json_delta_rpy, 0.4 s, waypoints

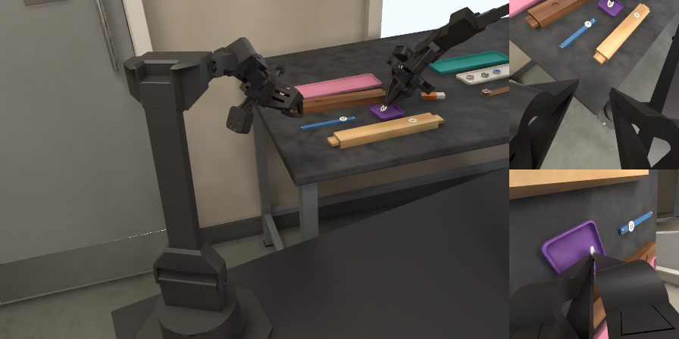R 503 -189 31, 13 65 -75, 15 73 66, 1. L 405 135 138, 19 -58 -79, -95 -32 0, 40. Camera -445 529 626, 78 -27 -56, -38 -92 -9

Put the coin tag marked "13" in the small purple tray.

{"right": {"position": {"x": 0.7, "y": 0.8, "z": -6.4}, "rotation": {"roll": 0.1, "pitch": 0.1, "yaw": -0.2}, "grip": 0.00}, "left": {"position": {"x": 0.1, "y": -0.2, "z": 0.2}}}
